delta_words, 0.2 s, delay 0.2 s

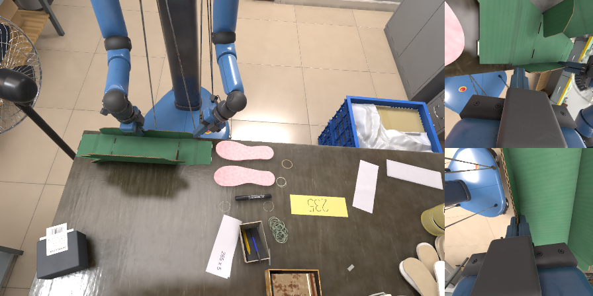R -286 933 565, 12 99 10, -4 10 -99, 7. L -62 944 572, -67 72 -18, -73 -68 2, 0. Base. Camera 973, 4 88 47, 100 -5 0

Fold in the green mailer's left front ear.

R down 2 tipaway 0 close 7 L left 34 down 3 near 30 ccw 1 tipright 2 open 5 B500500500
